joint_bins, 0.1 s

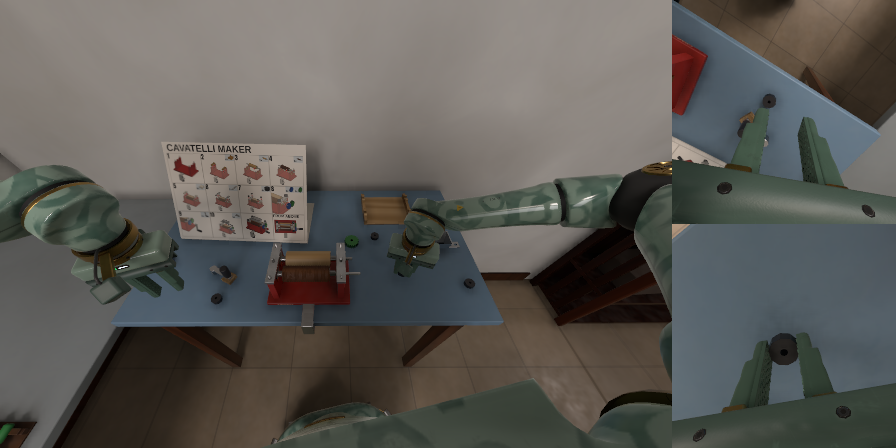R joints 90 51 -116 109 -126 72 -109, 421 -257 44, 1 1 -100, 48 88 2, 24. L joints 122 57 -125 124 -110 84 -134, 396 259 198, 0 -1 -100, -14 99 -1, 29. Torso joints 333. Base. Camera 145 -15 588, 66 -13 -74, -19 -98 0

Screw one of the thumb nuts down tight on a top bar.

136 120 130 135 131 136 122 0 128 128 128 128 128 128 128 67 128 128 128 128
